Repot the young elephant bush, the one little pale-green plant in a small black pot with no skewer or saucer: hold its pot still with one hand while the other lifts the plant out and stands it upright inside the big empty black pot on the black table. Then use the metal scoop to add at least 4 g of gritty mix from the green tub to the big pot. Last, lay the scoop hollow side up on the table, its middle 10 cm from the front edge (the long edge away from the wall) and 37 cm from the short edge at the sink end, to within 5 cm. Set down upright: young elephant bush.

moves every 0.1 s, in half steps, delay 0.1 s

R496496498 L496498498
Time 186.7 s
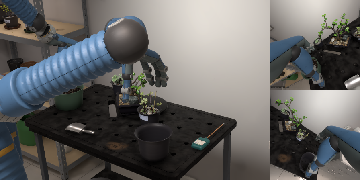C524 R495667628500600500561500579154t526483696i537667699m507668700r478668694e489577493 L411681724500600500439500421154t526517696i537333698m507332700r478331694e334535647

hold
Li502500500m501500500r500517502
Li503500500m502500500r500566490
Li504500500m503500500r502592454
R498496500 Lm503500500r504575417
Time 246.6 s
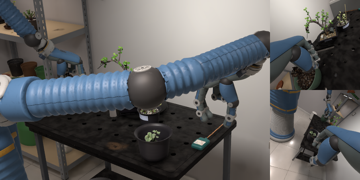C524 R560672569500600500429500570058t526533698i542617700m511617699r482565606e499608493 L411702730502600507412506453010t526443697i541407699m511409699r481431590e315550688

L545492416504506502500e564492454
L554492401504508502500e575490441
L561492388504510502500e588488424
L566490380504510502500e593488412
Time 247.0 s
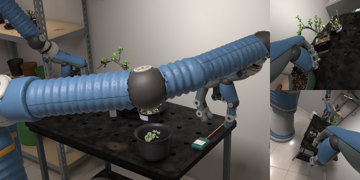C524 R560672569500600500429500570058t526533698i542617700m511617699r482565606e499608493 L419701716502600509410506456010t526443697i541407699m511409699r481431590e322548682

L568492376502510502500
L568492376502510502500
L568490376502510502500
L568490376502510502500
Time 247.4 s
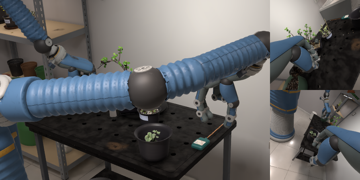C524 R560672569500600500429500570058t526533698i542617700m511617699r482565606e499607493 L430700696501599511408505461010t526443697i541407699m511409699r481431590e336545666

L568490378502510500500
L570492376502512500500
L570492378502512500500
L570494380502512500500e560520399
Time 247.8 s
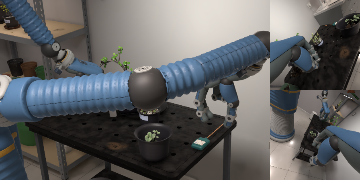C524 R560672569500600500429500570058t526533698i542617700m511617699r482565606e499607493 L442699675501599513406505467010t526443697i541407699m511409699r481431590e347544647

L569492386500512498500e545522434
L565494392500512498500e534526475
L565492396498512498500e529530508
L569494392498514498500e530536526
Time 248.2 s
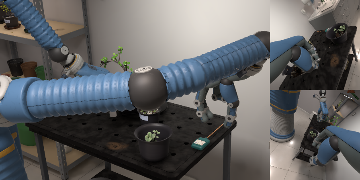C524 R560672568500600500429500570058t526533698i542617700m511617699r482565606e499607493 L454698656501599514404505473010t526443697i541407699m511409699r481431590e354545633

L573494387496514498500e533544535
L574494383496516498500e538552541
L576494383496516496500e540560549
L576494383496516496500e545570554
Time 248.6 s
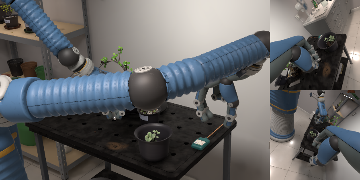C524 R560672569501600500429501570058t526533698i542617700m511617699r482565606e499607493 L467698637501599512402504480010t526443697i541407699m511409699r481431590e359550635

L577494385494516497500e549584560
L579492387494516497500e554598564
L577494391494516495500e556612566
L573494393494516495500e558628565
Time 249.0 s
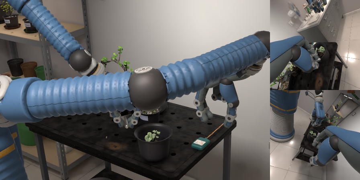C524 R560672569501600500429501570058t526533698i542617700m511617699r482565606e499607493 L481698617502599511401503489010t526443697i541407699m511409699r481431590e365561643

L566496404494514495500e553638562
L554494423494512495500e547634552
L543496442496510494500e538628545
L536496453496508494500e533628539
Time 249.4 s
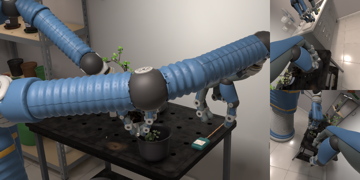C524 R560672569501600500429501570058t526533698i542617700m511617699r482565606e499607493 L492698601502600508400503497010t526443697i541407699m511409699r481431590e374580652

L534496453496508494500e533644535
L532494457492506495500e530648528
L533490463487502493500e524638520
L534488469485500491500e515630515
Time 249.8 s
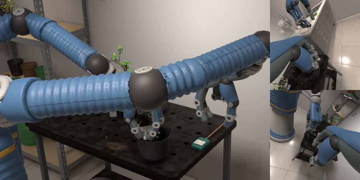C524 R560672569501600500429500570058t526533698i542617700m511617699r482565606e499607493 L498697593504600505400504501010t526443697i541407699m511409699r481431590e378600659

L532484475481498492500e511636511
L524478494473494490500e498620526
L515470517465486489500e484592546
Re508498523 L509464537459482485500e469568561
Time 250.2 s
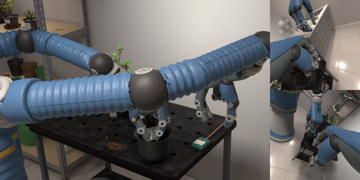C524 R560672569500600500429500570058t526533698i542617700m511617699r482565606e499608493 L504694589507600494400507498010t526443697i541407699m511409699r481431590e380620663

L504462542457480486500e463562563
L504464542455480488500e463562557
L503464540455480488500
L505466538455480488500
